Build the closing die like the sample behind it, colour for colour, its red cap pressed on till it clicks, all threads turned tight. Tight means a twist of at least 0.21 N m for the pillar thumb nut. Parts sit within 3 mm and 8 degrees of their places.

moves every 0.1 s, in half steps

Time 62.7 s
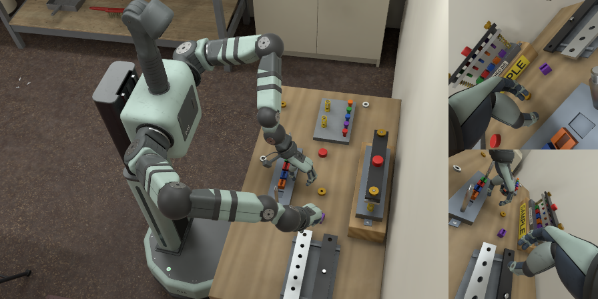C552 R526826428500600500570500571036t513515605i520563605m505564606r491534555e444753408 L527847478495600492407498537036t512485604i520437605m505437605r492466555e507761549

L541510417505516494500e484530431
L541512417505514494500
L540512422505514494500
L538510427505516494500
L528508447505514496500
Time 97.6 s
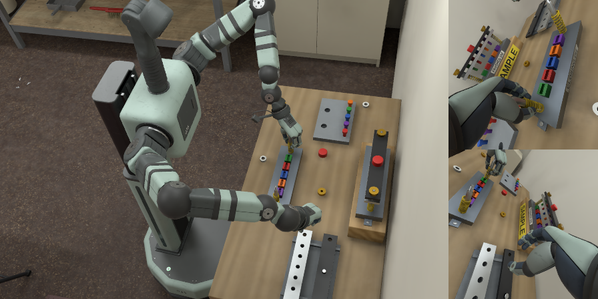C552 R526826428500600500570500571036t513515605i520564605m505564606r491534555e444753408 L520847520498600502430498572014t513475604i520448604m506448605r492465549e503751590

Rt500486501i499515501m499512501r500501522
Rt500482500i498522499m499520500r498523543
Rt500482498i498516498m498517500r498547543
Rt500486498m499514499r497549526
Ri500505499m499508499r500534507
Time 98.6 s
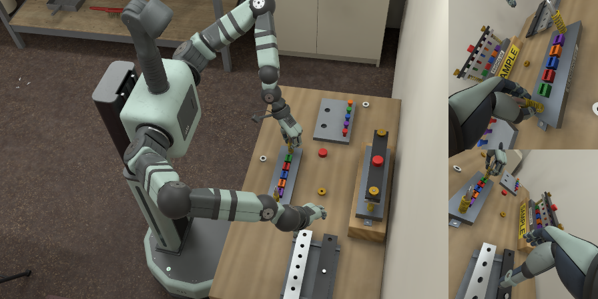C552 R526826428500600500570500571081t513490603i518588605m503589605r490589602e444753408 L520847520498600502430498572014t513475604i520449605m505448605r492464548e503751590

R497502501500508500500t500509501i500496501m500495500r500494500 Lt500497499i500501499m500501499
R495506497500516500500t500509501i500493501m500492500r500490500 Lt500501500i500499500m501499500r500500501
R494512490500524500500t500506500i500491500m500489500r500489500e487514486 Lt500501500
R490520484500532500500t500506500i500491500m500490500r500495500 Lt500501500i500499500m500499500
R488528480498534499500t500505500i500497500m500495500r500495500 Lt500501500i500498500m500498500
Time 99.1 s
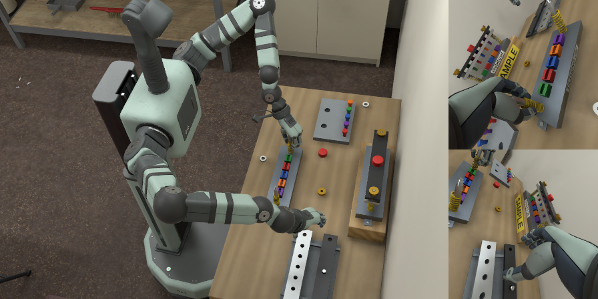C552 R525829426500600501582500557065t513501604i518578605m503578605r490578602e440756405 L520847520498600502430498572017t514477604i520447605m506447605r492464549e503751590

R486530479498534499500t500502500m500500499 L497500501t500503500i500496500m500496500
R487532477500534500500t500506500i500498500m500499500 Lt499507500i500493500m500492500r500501502
R487534477500534500500t500501500i500500499 L497496501i500493500m500492500r500501504
R487534477500534500500m500499500 L497478501i500494500r500501505
R488532476500536500500i500499500m500499500 L499456502r500501504
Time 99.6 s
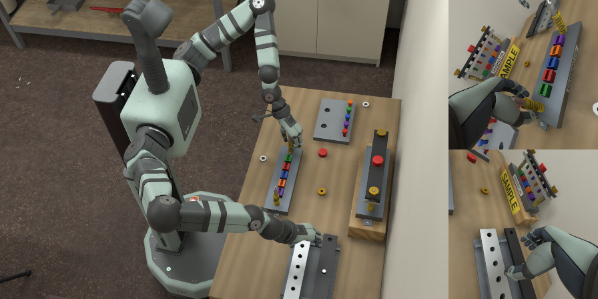C552 R523838419500600501596500527058t513505604i518577605m503576605r490575602e436760402 L520845520498600502430498572032t513483604i520439605m506438605r492466552e502750590

R487532477497534501500m500499500 L503434504500506500500r500501503
R485532477497534501500 L511420510500512500500
R486532479500534500500 L535428525501518498500
R488530480500534500500 L559446538501524498500e477510558
R490526484498534499500 L574466548498528499500e489526553
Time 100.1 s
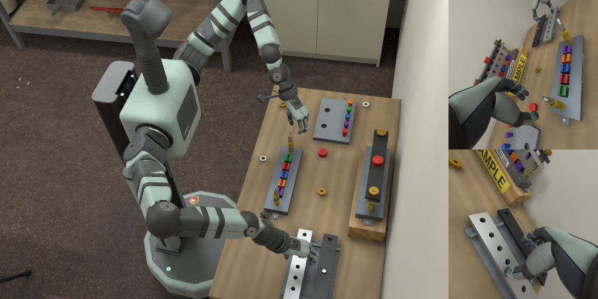C552 R519848413500600501600500494058t513504604i518575605m503575605r490575602e435763401 L527827524499600502441498580034t513484604i520438605m506437605r492467555e493744601

R494522486498532499500 L582482551498528499500e498526535
R496514491500524500500 L583492552500526500500
R496506495500516500500 L582496551500526500500
L576496548498528499500
L567498544499528497500
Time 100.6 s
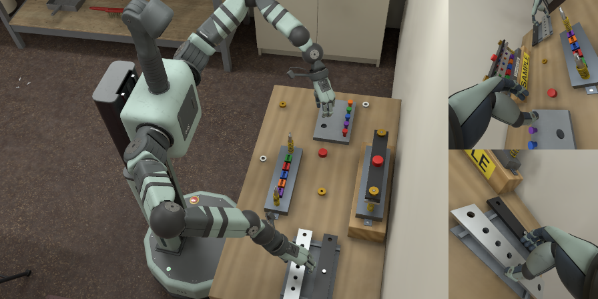C552 R518851410500600500597500475058t513504604i518575605m503575605r490575602e437764401 L550825538499600500464499593034t513484604i520438605m506437605r492467555e495750605

L543498529499522497500
L519498512500516500500
L503498504500508500500
hold
hold
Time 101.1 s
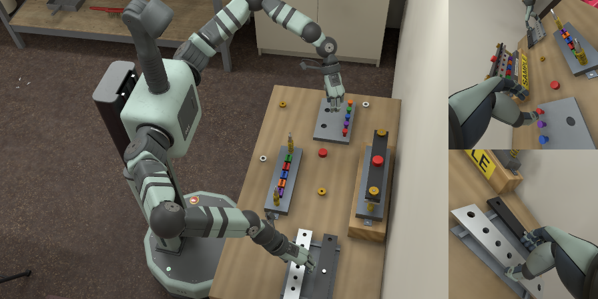C552 R518851410500600500597500475058t513504604i518575605m503575605r490575602e437764401 L557825541500600500476500597034t513484604i520438605m506437605r492467555e497752603

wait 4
R498498499
hold
hold
hold
R497518501
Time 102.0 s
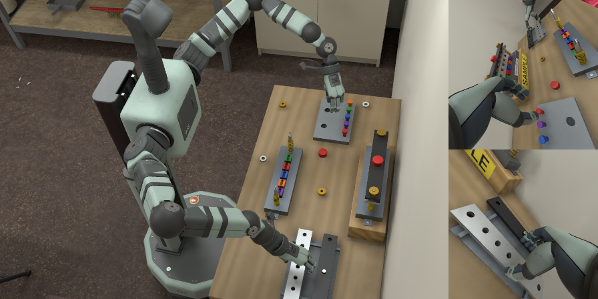C552 R519851410500600500597500475058t513504604i518575605m503575605r490575602e437764401 L557825541500600500475500597034t513484604i520438605m506437605r492467555e497751603

R497536501500502500500
R497540501
R497530501e512524499
R497516501
L497498501
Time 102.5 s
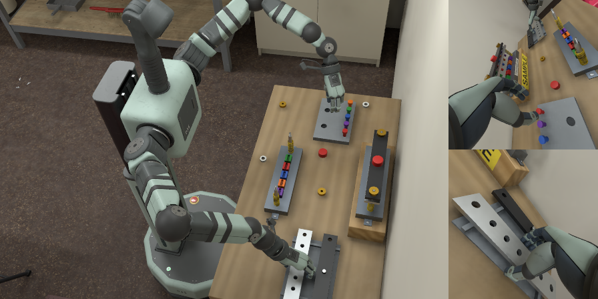C552 R519860410500600500597500474058t513504604i518575605m503575605r490575602e439769401 L557825541500600500475500597034t513484604i520438605m506437605r492467555e497752603

hold
hold
hold
R499498502
R498498504
hold
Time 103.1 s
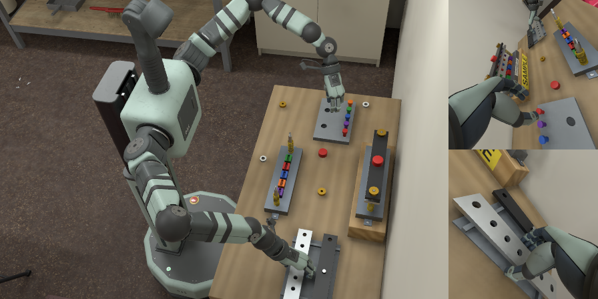C552 R518860410500600500597500474058t513504604i518575605m503575605r490575602e440769401 L557825541500600500475500597034t513484604i520438605m506437605r492467555e497752602

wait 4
Rt500504500i500497500m500496500r500496500
Rt500505500i500494500m500493500r500493500
Rt500505500i500490500m500490500r500495500
Rt500505500i500495500m500495500r500495500
Rt500505500i500495500m500495500r500495500
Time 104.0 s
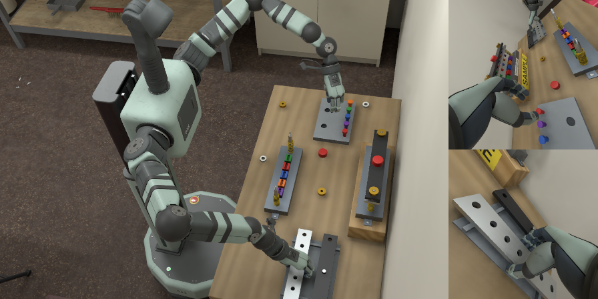C552 R519860410500600500597500474044t513510604i518567606m503567605r490569602e440769401 L557825541500600500475500597034t513484604i520438605m506437605r492467555e497752603

Rm500501500
Rt499500500i500499500m500499500r500496500
Rt500505500i500497500m500499500r500495500
Rt500510499i500495499m500497499r500499500
Rt501513498i500493499m500496499r500499500
R498486504i500494499r500499500
R498466508t501514498i500492499m500495499
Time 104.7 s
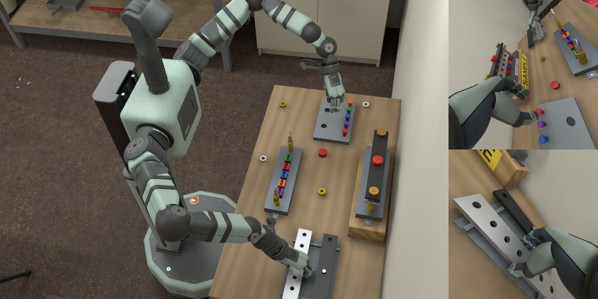C552 R518860410500600500597500474040t513513604i518565605m503565605r490565602e439768401 L557825541500600500475500597034t513484604i520438605m506437605r492467555e497752603

R498444526t500513498
R496430552t500512498
R495428571i500493499
R494434580t500511499m500496500
R496442586i500494499m500497500
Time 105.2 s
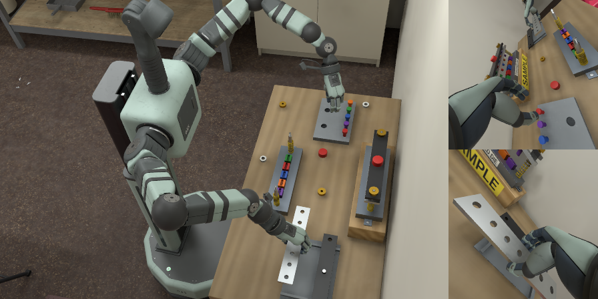C552 R517843425500600500597500474040t513512604i518565605m503565605r490565602e440758404 L557825541500600500475500597034t513484604i520438605m506437605r492467555e497752603

R494446589t500510499
R493450591i500495499
R492454593t500509499e539462547
R492456595501500498500t500508499e540464552
R493460596i500496500
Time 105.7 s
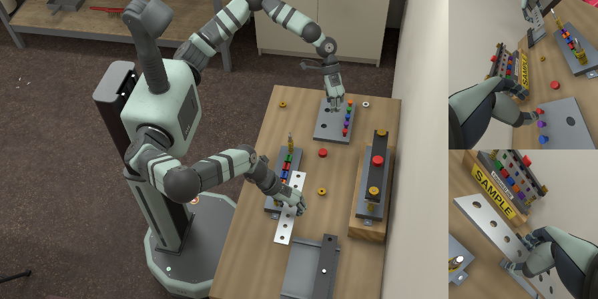C552 R515830450500600500597500474040t513512605i518565605m503565606r490565602e449746417 L557825541500600500475500597034t513484604i520438605m506437605r492467555e497751603

R492464597
R491468596
R491470599
R491476599
R491486596
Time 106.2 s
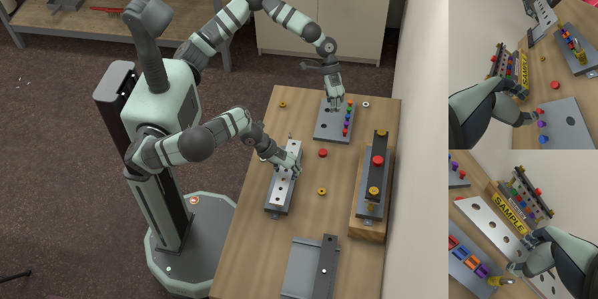C552 R514823477500600500597500474040t513512605i518565606m503565606r490565602e459735439 L557825542500600500475500597034t513484604i520438605m506437605r492467555e497751603

R490498594502498501500t499507499m500498499e533500580
R493512575
R494524542
R496520516501500498500t500508499
R496510503t500509499i499495499m500497500
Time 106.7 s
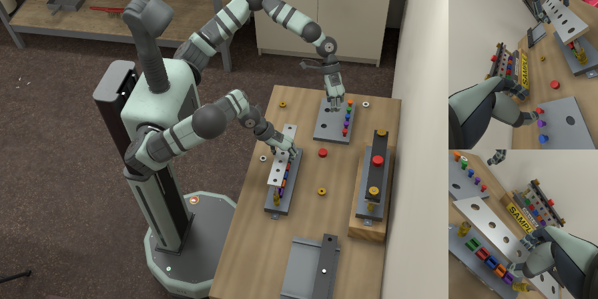C552 R512827493499600500597501475041t513512604i518565606m503565605r490565602e466736454 L557825542500600500475500597034t513484604i520438605m506437605r492467555e497752602

Rt500510499
hold
hold
Rt500509499
hold
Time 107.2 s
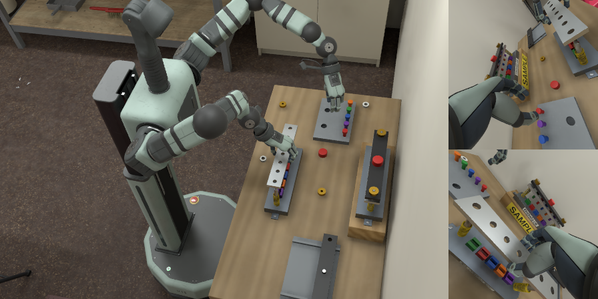C552 R512827493500600500597500475040t513512605i517565605m503565606r490565602e466736454 L557825542500600500475500597034t513484604i520438605m506437605r492467555e497752602

Rt500508499
R496496498
hold
hold
R496496498
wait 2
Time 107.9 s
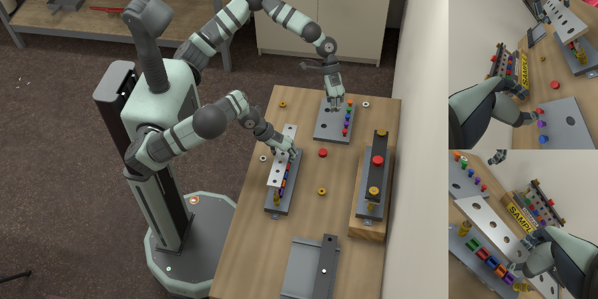C552 R512827493500600500597500475040t513512604i517565605m503565606r490565602e466736454 L557825542500600500475500597034t513484604i520438605m506437605r492467555e497752602

R496500495501498498500
R497504494504498497500
R497510494
R497514496
R498516499
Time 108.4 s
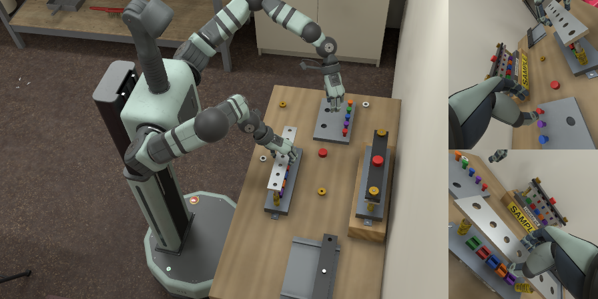C552 R512830492501600502597500476040t513512604i517565605m503565606r490565602e467738453 L557825542500600500475500597034t513484604i520438605m506437605r492467555e497752602

R498516499
R498514499
R496514498
R496516498
R496516498
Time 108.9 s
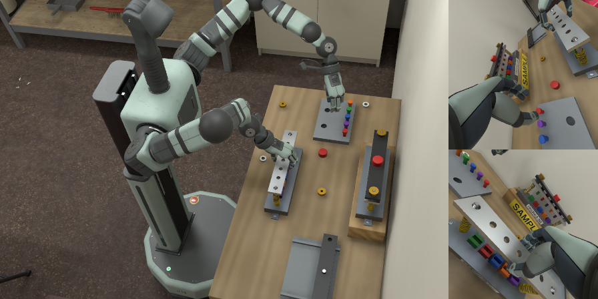C552 R512835492501600502597500475040t513512604i517565605m503565606r490565602e469741454 L557825542500600500475500597034t513484604i520438605m506437605r492467555e497752602

R496518500
R496524498
R496522498
R496518498
R496512498
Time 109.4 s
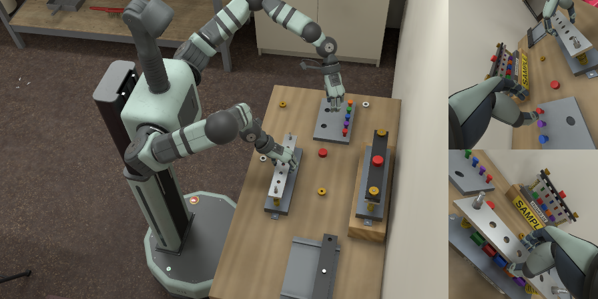C552 R512841493501600502597500476040t513512604i517565605m503565606r490565602e472744456 L557825542500600500475500597034t513484604i520438605m506437605r492467555e497752602

R496506498
hold
hold
R498500499t500506500i500497500m500498500 L504506505500492500500t500499500i500501500m499501500
Rt500502500i500499500m500499500r500499500 L513516514500484500500t500496499
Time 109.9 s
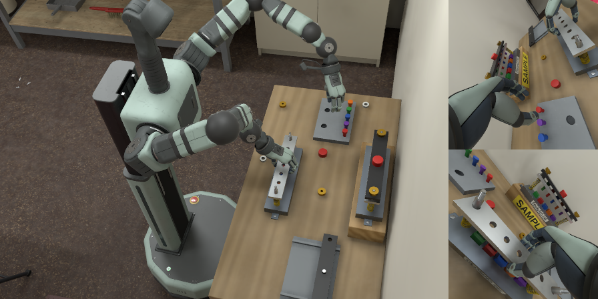C552 R512842493501600502597500475041t513511605i517565605m503565606r490565602e473745456 L558826543500600500471500596033t513484604i520438605m505438605r492467555e497752603

Rt500499500i500501500m500501500r500501500 L527530530500474500500t500499500i500500501
L541544544501468498500
Rt500499500i500501500m500501500r500502500 L548552552500466500500
Rt500499500i500501500m500502500r500502500 L549552553500466500500
R496498498t500497500i500503500m500503500r500504500 L547550549501466498500
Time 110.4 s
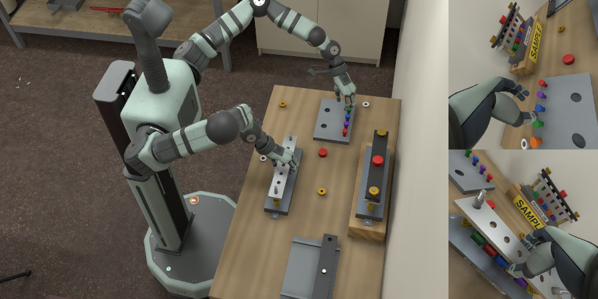C552 R512842493501600502597500475044t513510605i517566605m503567606r490567602e473745456 L570839555499600500444500583032t512483604i520438606m505438605r492467555e500760604

R496494498500498500500t500494500i500507500m500508500r500507500 L539544543501468498500
R497476496500496500500t500494500i500508500m500508500r500508500 L526528529501474498500
R498456490500492500500t500496500e480480469 L513514514500482500500
R502446470500482500500e465478432 L503504504
R508448446500470500500e452486401 L498498499501498498500
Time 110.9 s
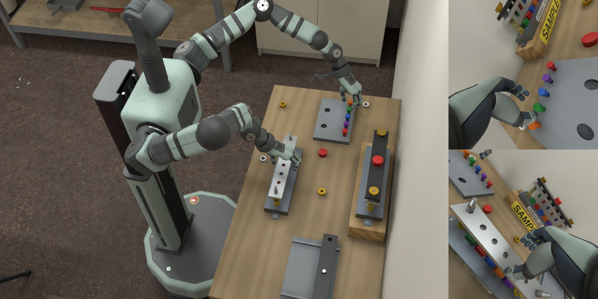C552 R513833489500600502599500486058t513504605i517574605m503575606r490575602e468741448 L576845561499600500431500572032t512483604i520438606m505438605r492467555e502765604

R511460427498466499500e443500383
R512470416500464500500
R515480411500464500500
R516486409498464499500
R515490406497464501500
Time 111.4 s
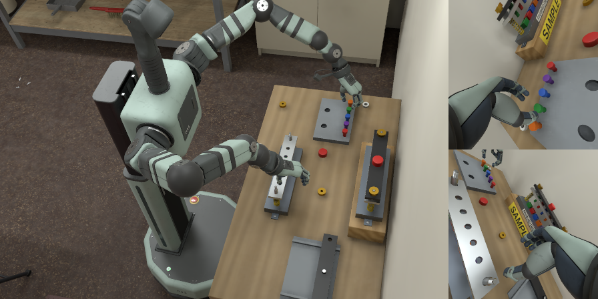C552 R518826465500600501598500520058t513504605i517574605m503575606r490575602e450745418 L576845561500600500430500572032t512483604i520438606m505438605r492467555e502765604

R516494405497464501500
R517496407500464500500
R516500409500464500500
R515502411498464499500
R515502415498464499500
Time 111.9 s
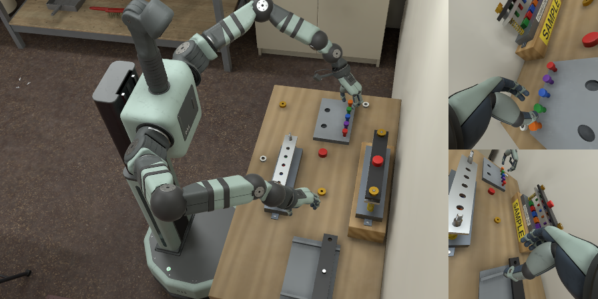C552 R523826440500600501586500552058t513504605i517574605m503575606r490575602e440753406 L576845561500600500430500572032t512483604i520438606m505438605r492467555e502765604

R512502425500466500500
R507502438500468500500
R505500460498474499500
R503500481498482499500
hold
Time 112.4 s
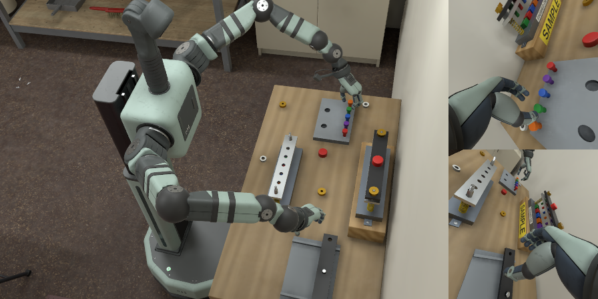C552 R526826428500600500571500571058t513504605i517574605m503575606r490575602e442755407 L576845561500600500430500572032t512483604i520438606m505438605r492467555e502765604

R497498501500498500500
hold
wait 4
R499500502 L496500498
hold
hold
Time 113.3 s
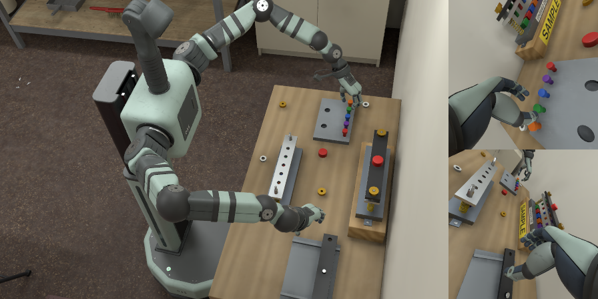C552 R526826428500600500571500571058t513504605i517574605m503575606r490575602e443755407 L576845561500600500430500572032t512483604i520438606m505438605r492467555e502765604

R497500501
hold
L497500501
L500516504
L501532507497500501500
L502536505
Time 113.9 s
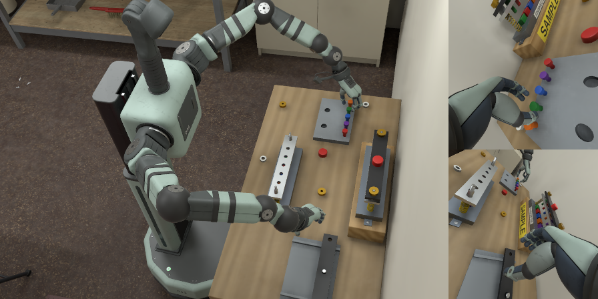C552 R526826428500600500571500571058t513504605i517574605m503575606r490575602e443755407 L576850561499600499430500572032t512483604i520438606m505438605r492467555e503767604

L500532504
L497518501
hold
hold
hold
hold
